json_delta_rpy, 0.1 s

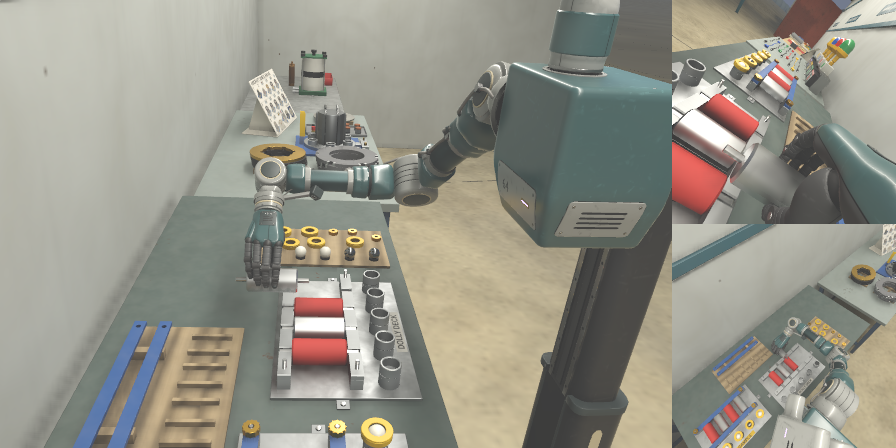R 456 -269 116, 2 26 -97, 3 97 26, 44, tips 16 18 125, 21 77 126, 4 77 125, -12 77 122, -27 74 109. Base. Camera 436 699 693, -10 -90 -42, -100 8 5

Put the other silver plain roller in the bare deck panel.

{"arm": {"position": {"x": -17.3, "y": -12.9, "z": -1.5}, "grip": 0.31}}
